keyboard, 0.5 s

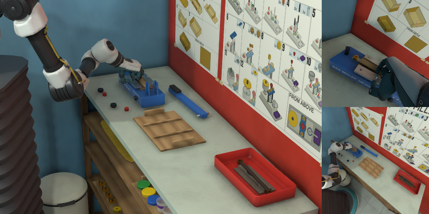R -116 802 1988, 8 97 21, 91 -16 39, 12, tips 17 27 107, 18 64 109, 6 45 63, -10 43 56, -22 41 51. Base. Camera 859, 0 42 91, 100 0 0

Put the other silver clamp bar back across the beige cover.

> z10 thumb 0 -16 4 index -2 19 5 middle 0 -1 3 ring 0 1 2
